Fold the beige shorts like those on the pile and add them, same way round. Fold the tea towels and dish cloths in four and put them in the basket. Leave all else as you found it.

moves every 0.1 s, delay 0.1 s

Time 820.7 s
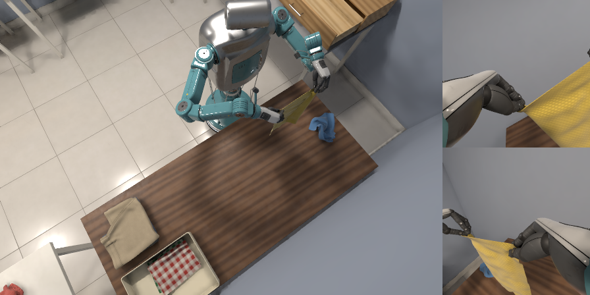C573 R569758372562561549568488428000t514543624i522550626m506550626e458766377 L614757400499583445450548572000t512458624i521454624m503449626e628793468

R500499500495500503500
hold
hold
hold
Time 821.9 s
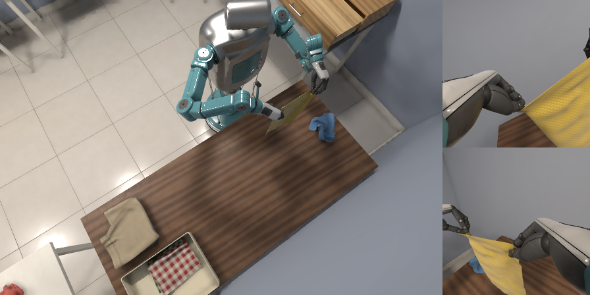C573 R568756372556574538569485429000t514543624i522550626m506549626e460762377 L612761400489582443448544573000t512458624i521454624m503449626e626797469

R500484504491501507500 L492520495494505515500e498525519
R500485504491501507500 L491519496494505515500
R500486503492501506500 L490519495494504515500
R500487503493501506500 L489518494494503515500
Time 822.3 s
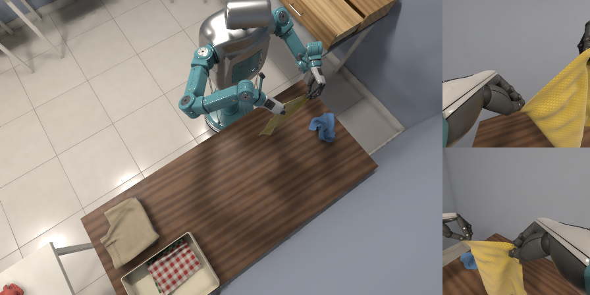C573 R568749374549583528569483430000t514543624i522550626m506549626e464754377 L608769398468572439444538574000t512458624i521454624m503448626e624807475

R499487503494501506500 L487517494494502515500e486525514
R499487503494502506500 L487515495493502515500e492521518
R500488503494502506500 L486515495493502515500e494519520
R500489502495501506500 L485515494493502515500e492518519
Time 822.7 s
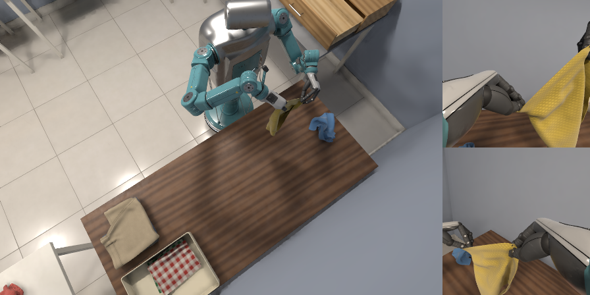C573 R567745374542589519569483429000t514543624i522550626m506549626e468748378 L602775395452557434439533572000t512458624i521455624m503448626e618818480

R500491502495501505500 L485514493493502515500e486519516
R500493501495501505500 L486514493494502515500e485518514
R500494501495501505500 L485513494493502515500e487516515
R500494500496501504500 L485513494493502515500e489514516
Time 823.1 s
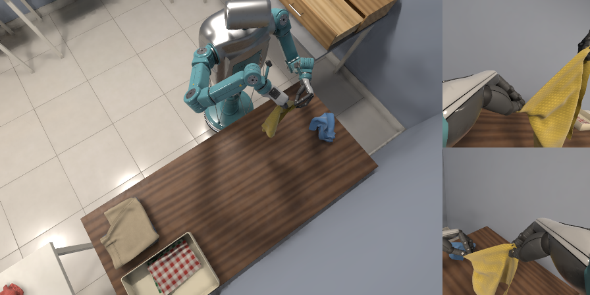C573 R567741375535593512569483430000t514543624i522550626m506549626e472742379 L595780392439539431435526572000t512458624i521455624m503448626e614825487

R500494501496501504500 L485512493493502515500e489512516
R501495501496501504500 L485512493492502515500e489511514
R501496500497501503500 L485511493492502514500e488511512
R501497500497501503500 L485511493493501514500e488509509
